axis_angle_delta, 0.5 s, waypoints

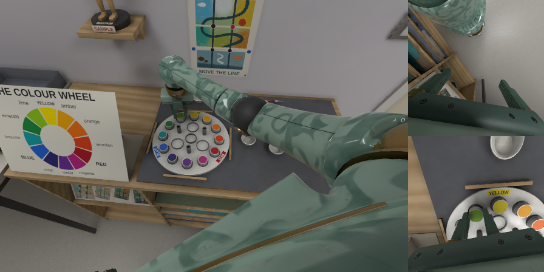R 579 -201 871, 0 0 -100, -44 -90 0, 30. L 223 275 705, 10 -2 -99, -16 99 -4, 110. Base. Head -30 55. Camera 108 -36 1427, 50 -29 -82, -50 -87 0

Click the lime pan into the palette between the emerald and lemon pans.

right position: 0.0 0.1 -1.8; rotation: 0.03 -0.96 0.27 0.1; gripper: 0.0
left position: 0.0 0.0 0.0
base: 0.0 0.0 0.0
head: 0.1 0.0
